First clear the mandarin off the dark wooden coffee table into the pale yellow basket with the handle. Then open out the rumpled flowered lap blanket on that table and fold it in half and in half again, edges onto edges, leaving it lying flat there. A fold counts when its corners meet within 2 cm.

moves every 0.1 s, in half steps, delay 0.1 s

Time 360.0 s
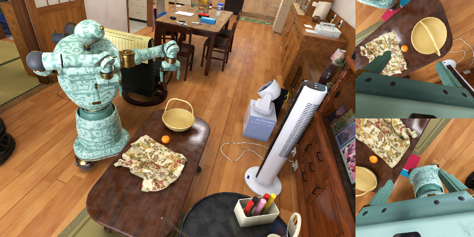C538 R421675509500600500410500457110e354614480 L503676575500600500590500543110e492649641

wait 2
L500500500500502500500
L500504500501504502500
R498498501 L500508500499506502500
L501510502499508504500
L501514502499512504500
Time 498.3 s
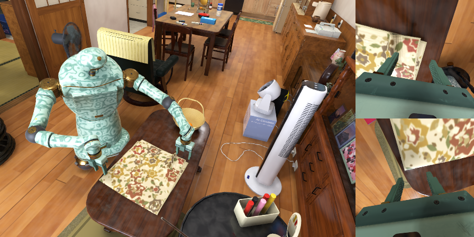C538 R416761445511599494589487457056e337703454 L535763487500600500590500457076e505707553

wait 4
L500500500
hold
hold
hold
L497518508500500503484
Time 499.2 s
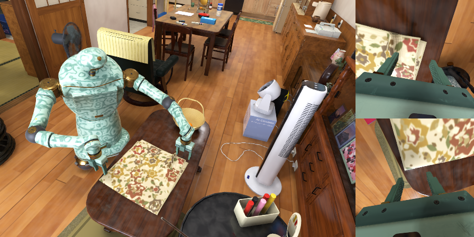C538 R416761445511599495589487457056e337703454 L535763487500600500590500457076e505707553

L496540513503500506500
L496556516503500506500
L494562514503500506500
L497558511
L497550506
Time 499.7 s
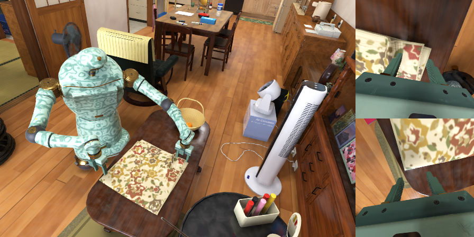C538 R416761445511599495589487457056e337703454 L534775490496600502590505457060e503711552

L499534501
L499520501
L499508501500500500500
hold
hold
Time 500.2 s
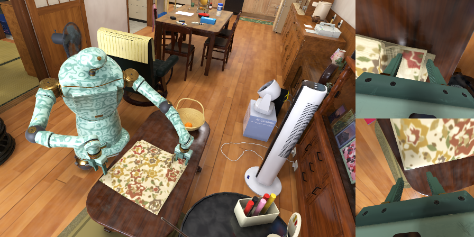C538 R416761445511599494589487457056e337703454 L534783491496600502590505457060e501714550

hold
hold
L500504500500500500490
L500504500500500500490
L499502501500500500490
L499502501500498500490
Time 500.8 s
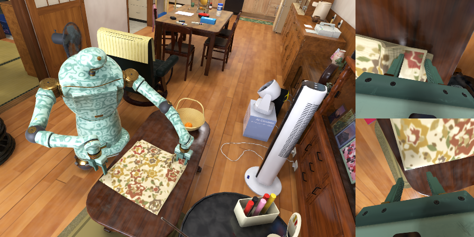C538 R416761445511599494589487457056e337703454 L534783490495600502590505457050e500714550

L501504501500498500490
L501504501500500500490
L501504501500500500490
L499506501500500500490
L499506501499500499490
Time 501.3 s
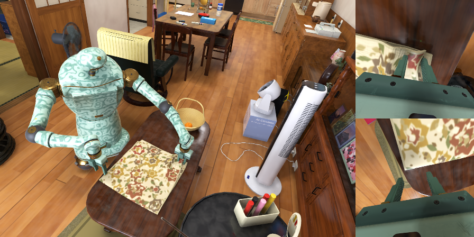C538 R416761445511599494589487457056e337703454 L534783490495600502590506457026e500714550

L501504501499500499490
L501504501500500500490
L501504501500500500492
L501502501499500499492
L503504503500498497495
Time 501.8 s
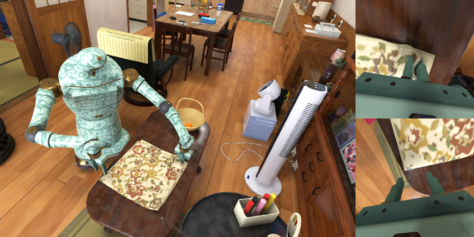C538 R416761445511599494589487457056e337703454 L534783490495600502590506457009e500714550

hold
L503504503500500500500
hold
hold
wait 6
L503500503
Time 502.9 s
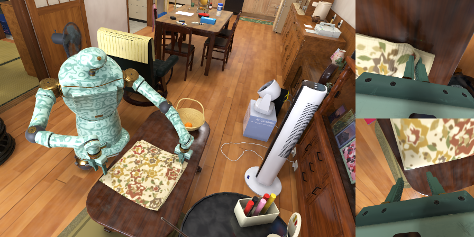C538 R416761445511599494589487457056e337703454 L534783490495600502590506457006e500714550

L503494503
L504488501
L506484500500500497490
L513486493499500496500
L521490487497500494500
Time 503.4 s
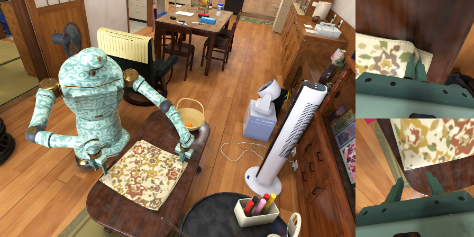C538 R416761445511599494589487457056e337703454 L535780490496600502590504457004e501713551

L527492485497500494500
L531494486497500494500
L526500486496500493500
L520504489496500493500
L513508493497502494500
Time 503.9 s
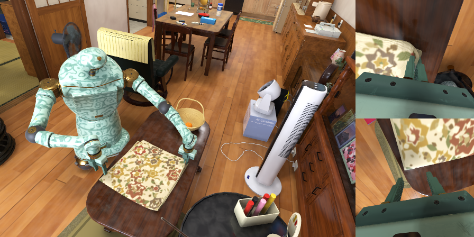C538 R416761445511599494589487457056e337703454 L542780486501600499590499457004e499710544

L506510497
L501508501499500499500
hold
L501500501499500499500
hold
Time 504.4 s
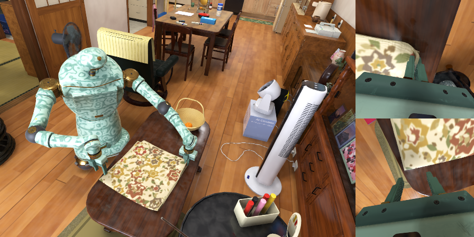C538 R416761445511599494589487457056e337703454 L543781486502600498590497457004e498710542

hold
hold
L500498500499500499518
hold
hold
hold
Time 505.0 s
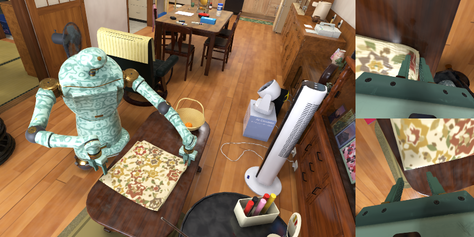C538 R416761445511599495589487457056e337703454 L543781486503600498590496457022e498711543

hold
L501500493
L501498487
L500498489
L500498497
L500498500500500500500
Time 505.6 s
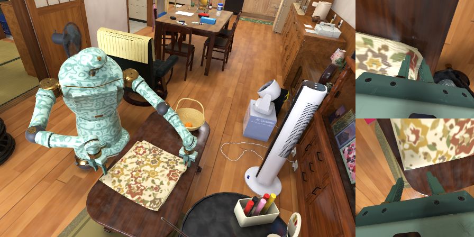C538 R416761445511599494589487457056e337703454 L543782484503600498590496457022e496709539

hold
hold
L500482503
L497466506
L490452518501500501500
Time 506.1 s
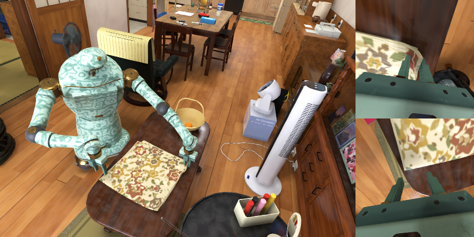C538 R416761445511599495589487457056e337703454 L543780484503600498590496457022e497709540

L480444531
L467442546501500504500e543492587
L454444559503500506500
L440458565504500504500
L427472563504500504500
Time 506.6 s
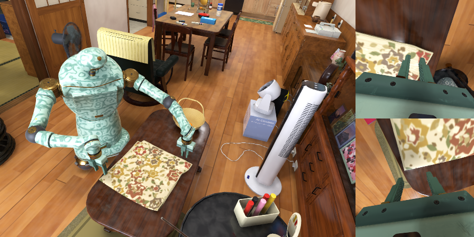C538 R416761445511599495589487457056e337703454 L536766493502600499590498457022e507708560

L416486557506500506500
L408498555507500507500
L405504552507500504500
L405502552507500504500
L403502553506500506500
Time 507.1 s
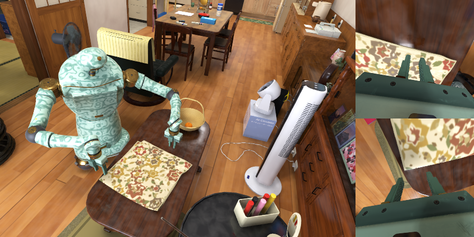C538 R416761445511599495589487457056e337703454 L514763508500600503590502457022e511705578

L403504553506500506500
L406504550507500504500
L404504550507500504500
L406502550507500504500
L409502548
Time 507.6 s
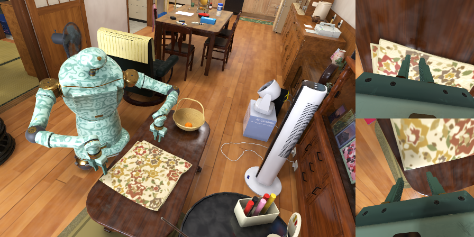C538 R416761445511599495589487457056e337703454 L488764521497600509590507457022e511704585

L422502541504500504500
L440502531504500504500
L467500518
L487500507
hold
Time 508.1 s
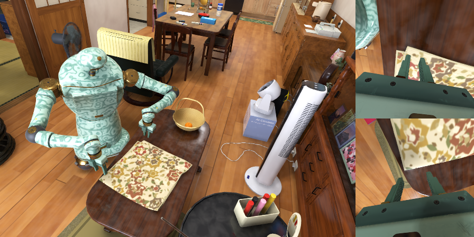C538 R416761445511599495589487457056e337703454 L470765531495599512590510457022e511705585

hold
L506510500496498496536
L508522500489496489500
L513532501483494483500
L514538500480494480500
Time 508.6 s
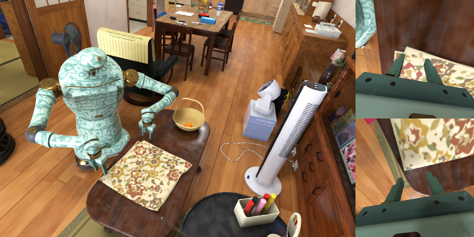C538 R416761445511599495589487457056e337703454 L471767531498600509591506458058e510706586

L514542500483496483500
L510542501486496486500
L504540501490498490500
L501536501
L501526501
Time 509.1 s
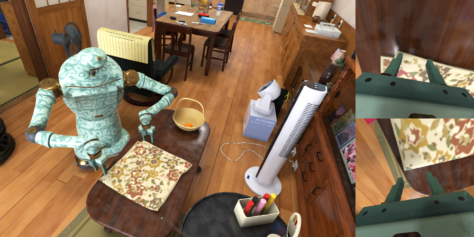C538 R416761445511599495589487457056e337703454 L474779531513599495592487462058e508711591

L500516500
hold
hold
hold
L501502501499498499500
hold
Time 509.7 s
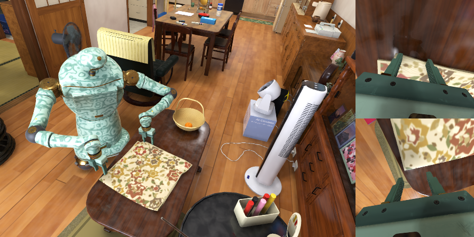C538 R416761445511599494589487457056e337703454 L474782531512599495592487462058e507712591

hold
L494504503
L489504506
L483502508
L479504510
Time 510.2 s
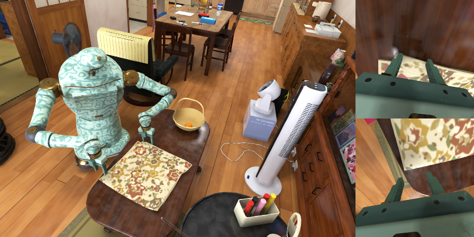C538 R416761445511599494589487457056e337703454 L473782531513599494592486463057e507713591

L477504511
L477504511
L480504511
L482504510
hold
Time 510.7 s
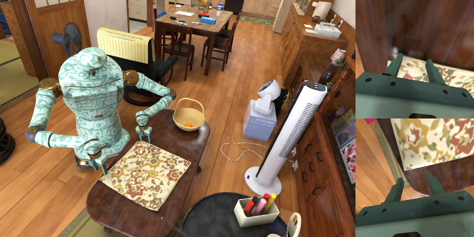C538 R416761445511599495589487457056e337703454 L469782533513599494592486463057e506715590

L494504506
hold
hold
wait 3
L493502504
L489500506
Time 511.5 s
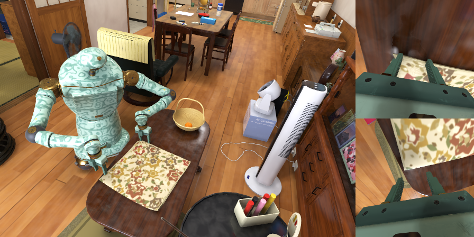C538 R416761445511599494589487457056e337703454 L467782533513599494592486463057e506715590

L489492506
L491478506504500501500
L499456501510500504500
L506442497514500506500
L526444483514500506500
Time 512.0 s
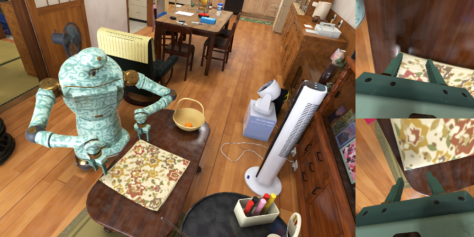C538 R416761445511599494589487457056e337703454 L466776534511599499592490463058e507714589

L553454468511500506500
L574468455504502507500
L587478445499504504500
L592482443496504504500
L589482443496504504500
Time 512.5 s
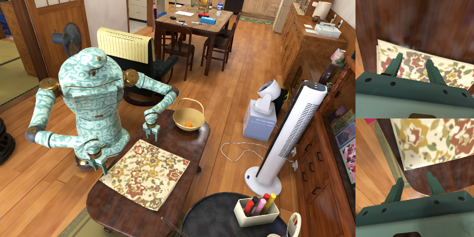C538 R416761445511599494589487457056e337703454 L483766523505600504592497461058e510706586

L591482441496504504500
L591484441497504503500
L591486441496504501500
L588490438494504500500
L584500431492502497500
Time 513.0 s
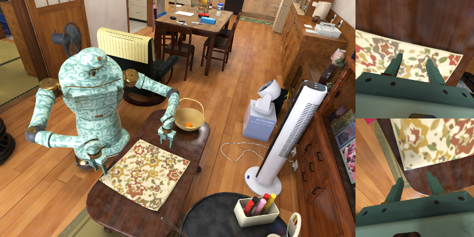C538 R416761445511599494589487457056e337703454 L509762507501600501591499457058e511705580

L581510423489500491500
L578518417487500487500
L574520418486500486500
L566518427487500487500
L553514442492500489500
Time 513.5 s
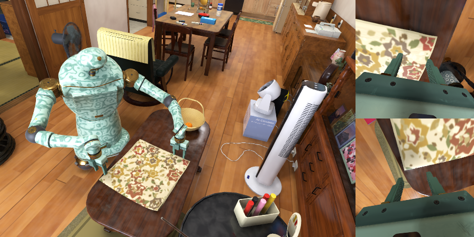C538 R416761445511599494589487457056e337703454 L530766487507599491590489457058e507710563

L528508466494500491500
L509502489
hold
hold
hold
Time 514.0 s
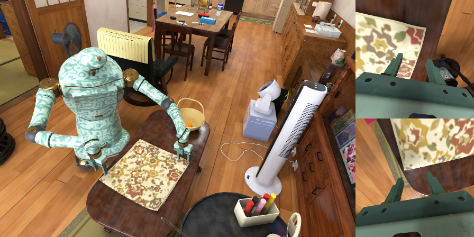C538 R416761445511599494589487457056e337703454 L536767481511599487589484458058e504711555

hold
L503508486497500497496
L509518472494500494500
L512528460493500493500
L514534455492500491496
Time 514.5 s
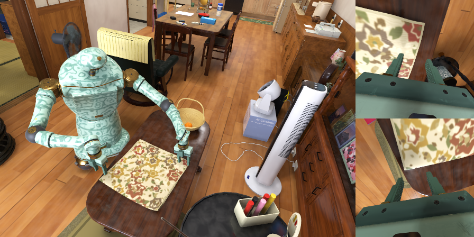C538 R416761445511599495589487457056e337703454 L537770477514598485589481458054e502712552

L513536459492500491500
L510536468494500494496
L506534480496500496500
L501530493497500497496
L501522499
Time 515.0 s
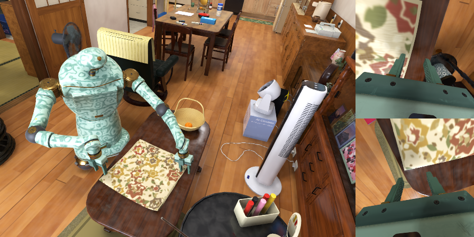C538 R416761445511599494589487457056e337703454 L540780468519596480588475459042e496714541

L500516500500500500496
hold
L501516499499500499496
hold
L504514499497498497496
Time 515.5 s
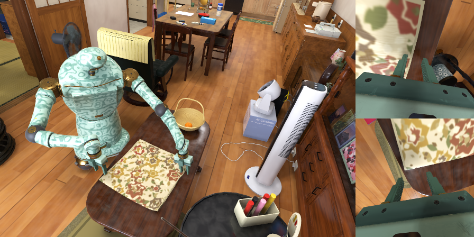C538 R416761445511599494589487457056e337703455 L540781468518596481588475459035e494714540

hold
L504514499497500497496
hold
L504512499499500499496
hold
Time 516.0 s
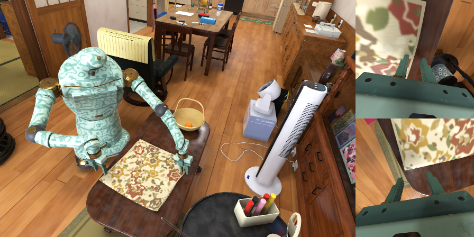C538 R416761445511599494589487457056e337703455 L540781468518596481588476459027e494714540

L504512499497498497496
hold
L506510500497500497496
hold
L506510500497500497496
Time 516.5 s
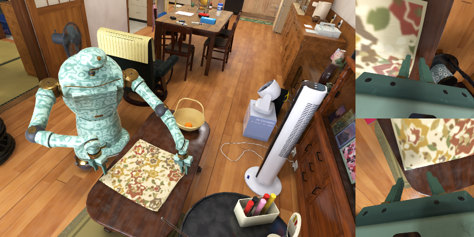C538 R416761445511599494589487457056e337703454 L540782468518596480588476459021e494714540

hold
L506510500500500497496
hold
L503508500499498499496
hold
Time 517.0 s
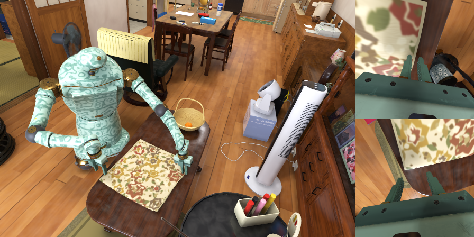C538 R416761445511599494589487457056e337703454 L540782468518596480588475459012e494714539

L504508501499500499497
hold
L504508501500500497497
hold
L501504501
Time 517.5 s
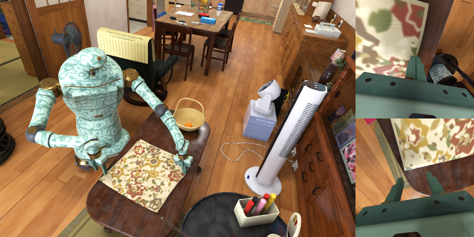C538 R416761445511599494589487457056e337703454 L540782468519596480588475459001e494714540

hold
L501500501
L501492501
L501486501
L501482501
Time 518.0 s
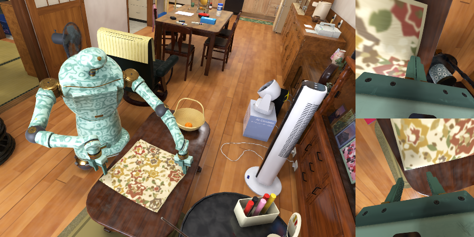C538 R416761445511599495589487457056e337703454 L540781468519596480588474459000e495714540

L500484500
hold
hold
hold
L501504501
L506508500
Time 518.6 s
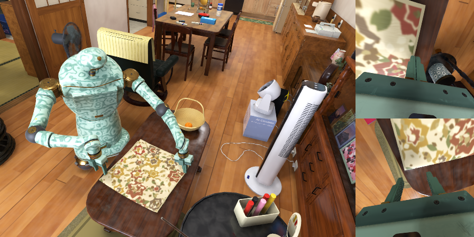C538 R416761445511599494589487457056e337703454 L540779468519596480588474460000e496714541

L504512499
L501512499
L500512500
L501508501
hold
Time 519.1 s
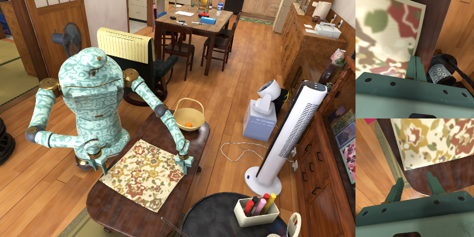C538 R416761445511599494589487457056e337703454 L541782467519596480588474459000e494714539

hold
L494504500
L490504499
L486502497
L484498496
L489488497
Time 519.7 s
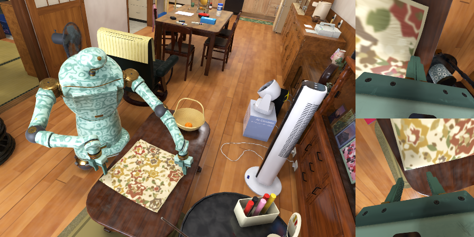C538 R416761445511599494589487457056e337703454 L540782467519596480588474460000e494714539

L493474501
L497456508500500503500
L500446520501500504500
L504456552507500510500e535486550
L507474583510500516500
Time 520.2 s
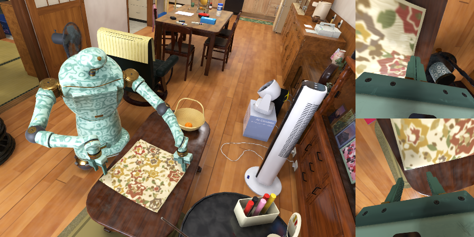C538 R416761445511599495589487457056e337703454 L538774468518596480588475459000e497713544

L508486602511500520500
L506488606513502521500
L505490596513502518500
L504494581513500516500
L503496548507500510500
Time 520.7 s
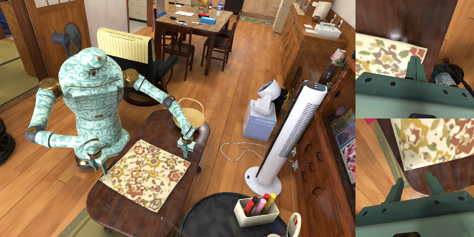C538 R416761445511599495589487457056e337703454 L540769493503599490590493457000e507711563

L500498517
L499500504501500501500
hold
L494498503500500500540
L473496513500500500540
